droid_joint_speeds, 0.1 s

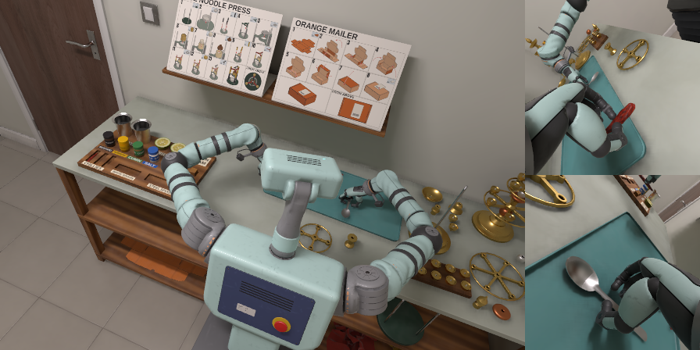R joints 88 55 -69 71 141 -76 -42, 625 -159 13, 0 0 -100, 3 100 0, 10, tips 14 23 91, 15 55 92, 5 37 63. L joints 78 69 -46 100 139 -88 -19, 532 173 107, 0 0 -100, 0 100 0, 3, tips 15 -27 91, 15 -47 92, 5 -38 54. Torso joints 123. Base. Camera -387 -58 1056, 69 19 -70, 35 -93 9

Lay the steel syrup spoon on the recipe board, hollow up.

[-0.03, -0.03, 0.00, -0.04, -0.02, 0.02, -0.04, 0.93, 0.000, 0.026, 0.000, 0.000, -0.025, 0.000, 0.000, 0.000, 0.000, 0.00, 0.00, 0.00, 0.00, 0.00, 0.00, 0.00, 1.00, 0.000, 0.000, 0.000, 0.000, 0.000, 0.000, 0.000, 0.000, 0.000, 0.000, 0.000, 0.000, 0.00]
